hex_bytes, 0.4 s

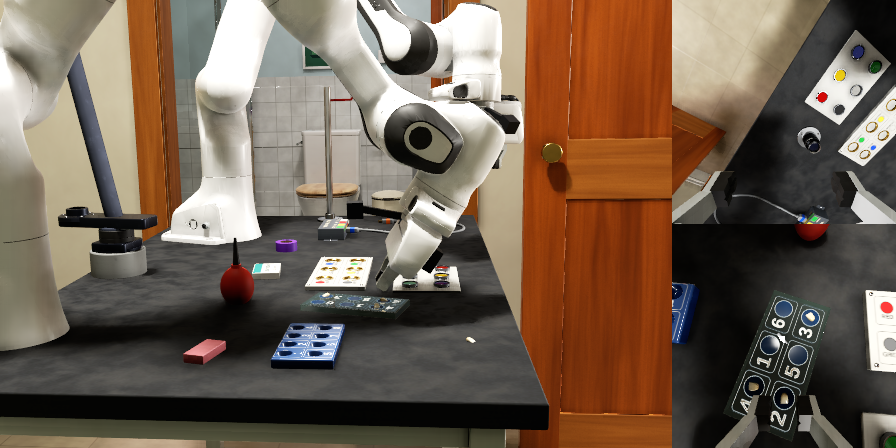R 66 289 1145, -54 84 1, 3 0 100, 20. L 252 146 1436, -3 100 -9, -89 -7 -46, 80. Camera 334, 0 18 98, 100 2 0

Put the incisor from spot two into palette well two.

7C28008647F0802819D82801801800800800800000
